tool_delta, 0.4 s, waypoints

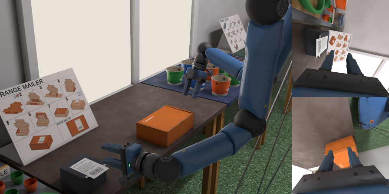R 215 616 1571, -30 91 -30, 70 0 -72, 45. L -117 584 968, -82 11 56, -9 -99 6, 40. Base. Camera 1513, 0 37 93, 100 -1 0

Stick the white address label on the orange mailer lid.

R500500500 L492429512492499500490 B500500500
